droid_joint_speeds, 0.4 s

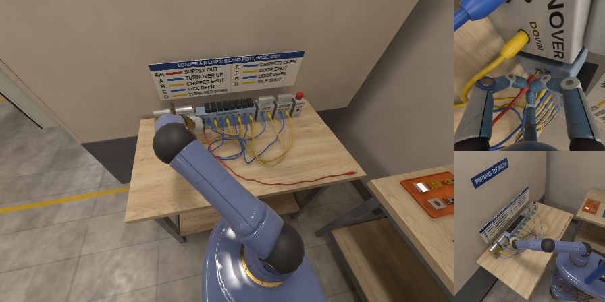R joints -45 56 -33 84 -33 26 120, 704 121 63, 61 -40 -69, 24 -73 64, 8, tips 0 -13 135, 7 4 130, -10 9 135. Torso joints 542. Base. Head -12 52. Camera 13 136 710, 60 -13 -79, -21 -98 0

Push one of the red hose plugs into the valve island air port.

[0.02, 0.01, 0.02, -0.04, 0.01, 0.02, -0.02, 1.00, 0.000, 0.000, 0.000, -0.003, 0.000, -0.003, 0.003, -0.003, -0.001, 0.000, 0.000, 0.000, 0.000, 0.00, 0.00]
